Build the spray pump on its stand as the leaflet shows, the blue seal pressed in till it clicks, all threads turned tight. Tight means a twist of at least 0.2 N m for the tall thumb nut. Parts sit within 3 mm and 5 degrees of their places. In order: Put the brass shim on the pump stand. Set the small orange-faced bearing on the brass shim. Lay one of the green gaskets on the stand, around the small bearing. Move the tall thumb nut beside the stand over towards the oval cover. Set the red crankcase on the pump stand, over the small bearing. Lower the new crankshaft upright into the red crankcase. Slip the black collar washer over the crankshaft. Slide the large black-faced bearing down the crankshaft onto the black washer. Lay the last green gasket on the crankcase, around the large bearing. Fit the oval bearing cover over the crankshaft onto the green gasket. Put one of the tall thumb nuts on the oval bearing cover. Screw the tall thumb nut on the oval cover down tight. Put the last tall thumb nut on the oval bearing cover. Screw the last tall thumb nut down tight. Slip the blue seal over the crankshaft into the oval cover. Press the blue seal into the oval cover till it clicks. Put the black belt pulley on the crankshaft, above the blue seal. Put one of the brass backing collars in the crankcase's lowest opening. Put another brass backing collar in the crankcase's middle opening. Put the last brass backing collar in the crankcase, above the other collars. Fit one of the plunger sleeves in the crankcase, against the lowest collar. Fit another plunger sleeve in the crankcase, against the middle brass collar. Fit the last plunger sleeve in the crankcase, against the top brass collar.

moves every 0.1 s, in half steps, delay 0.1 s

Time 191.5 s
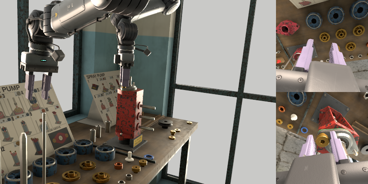C511 R486546524500600500466500594034e529452580 L425547446491600499576507565036e489476380

R500500500500400500500
R501500502500398500500
R500498500500398500500e475476506
R500498500500400500500
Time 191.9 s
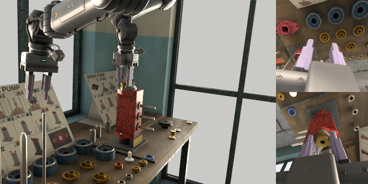C511 R486546525500600500410500544034e524447582 L425547446491600499576507565036e489476380

R500500500500400500500
R500500500500398500500e474474501
R500500500500398500500
R498500501500400500500
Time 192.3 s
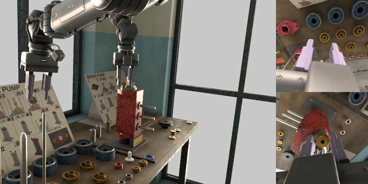C511 R486546525500600500409500459034e517440582 L425547446491600499576507565036e489476380

R502500499500400500500e473474500
R502500499500398500500
R500500500500398500500e493492500
R500500500500400500500
